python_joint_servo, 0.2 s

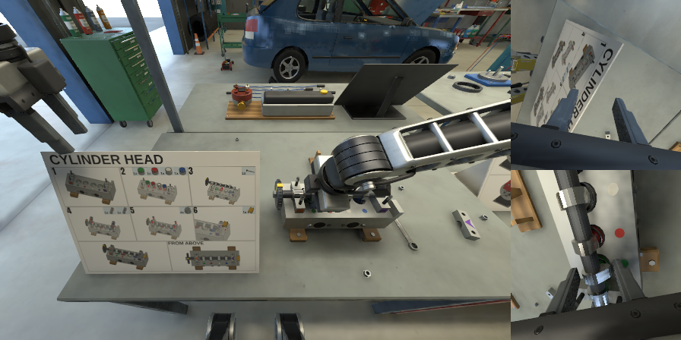R joints 107 44 -121 134 -117 68 6, 374 -151 112, 36 1 -93, -93 0 -36, 47. L joints 124 71 -101 110 -72 106 -34, 370 330 298, 0 0 -100, 96 26 0, 50. Torso joints 427. Base. Head 0 47. Camera 119 0 479, 68 0 -73, 0 -100 0
right.servo_j([1.868, 0.771, -2.115, 2.344, -2.049, 1.191, 0.105])
right.gripper.move(0.047)
left.servo_j([2.157, 1.233, -1.756, 1.922, -1.259, 1.847, -0.590])
left.gripper.move(0.050)
torso.move(0.427)
base.move(0.000, 0.000, 0.000)
head.move(0.000, 0.820)

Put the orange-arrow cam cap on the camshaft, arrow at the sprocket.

right.servo_j([1.877, 0.775, -2.126, 2.344, -2.039, 1.183, 0.097])
right.gripper.move(0.052)
